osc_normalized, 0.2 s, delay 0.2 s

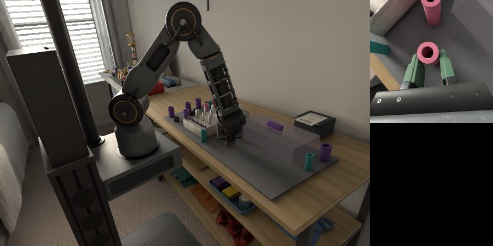R 405 -118 54, 44 51 -74, 78 -63 3, 28. Base. Camera -175 -673 510, 50 75 -43, 81 -59 -8

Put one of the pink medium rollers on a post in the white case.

[-0.004, -0.022, -0.006, 0.108, -0.034, 0.000, 0.48, 0.000, 0.000, 0.000]
